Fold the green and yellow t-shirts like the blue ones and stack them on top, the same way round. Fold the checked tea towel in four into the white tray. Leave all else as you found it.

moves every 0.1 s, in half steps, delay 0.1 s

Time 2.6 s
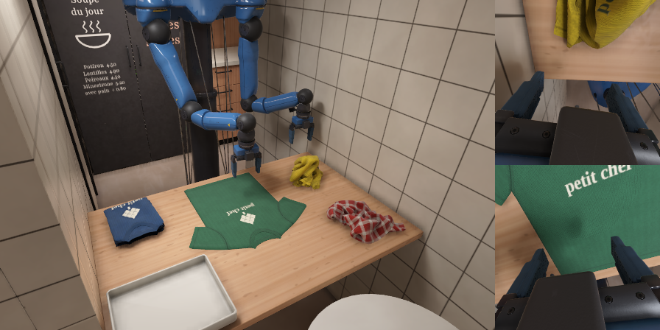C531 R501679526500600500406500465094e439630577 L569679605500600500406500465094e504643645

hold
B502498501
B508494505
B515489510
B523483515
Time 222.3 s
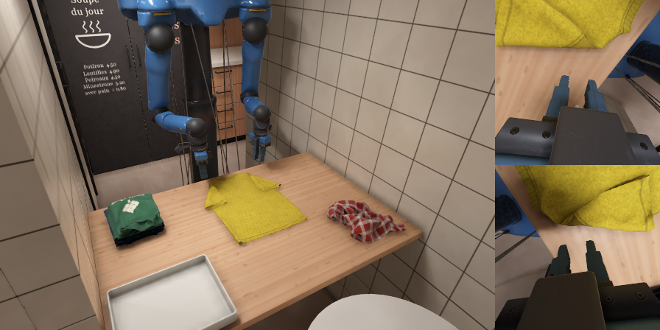C531 R454688534507600499520498402026e397640594 L517689573496600493421501561026e503639654

R496490470500528500500 L531492495500468500500
R496492470500528500500 L531492495500468500500
R495492469499528499500 L533494494499466501500
R494492470499528499500 L533494494499466501500
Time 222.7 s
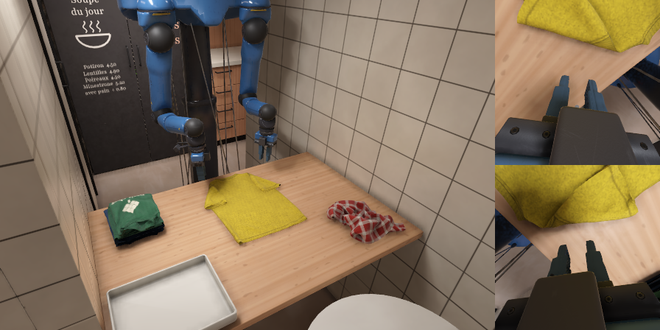C531 R453686528508600498499498400026e401641592 L524687571497600492408500539026e501640651

R495492472501528499500 L531494495500468500500
R498494477501522499500 L526494498500476500500
R499496484500516500500 L517496498500484500500
R500498492 L509498497500490500500
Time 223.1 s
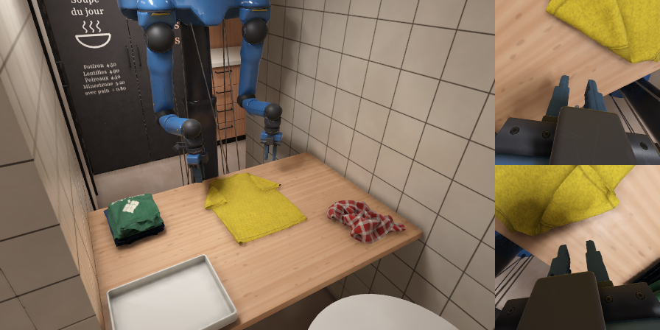C531 R452685523508600497482498402026e404641590 L530686571498600491402500521026e500640648

hold
hold
hold
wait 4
R510498496499504499506 L499498499500498500508
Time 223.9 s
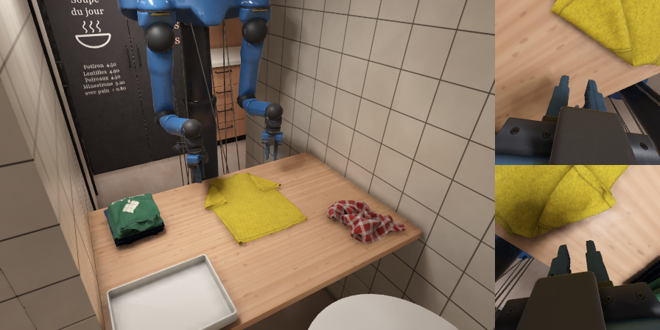C531 R452685522508600497481498402026e405642590 L530686570498600491402500519026e500640648

R524496493499506499500 L500496494499494499500
R546494487497510497500 L502492490499486499500
R563490479497514494500 L502490484499480501500
R580488473496518493500 L502488482499474501500
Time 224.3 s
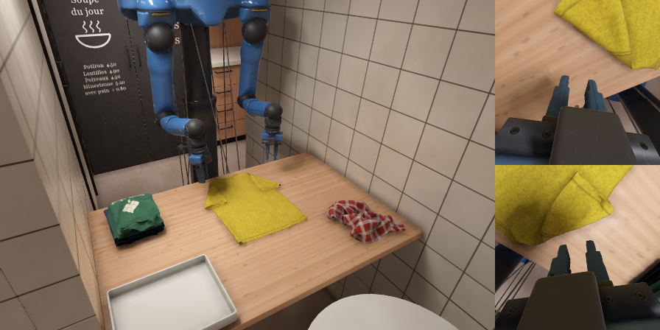C531 R460684520509599494475497403032e407643584 L530685569500600491401501511033e501641647

R591488471496520493500 L502486479499470501500
R597486471495522491500 L503484477497470500500
R597484471495522491500 L503486477497470500500
R597484471495522491500 L503486477497468500500
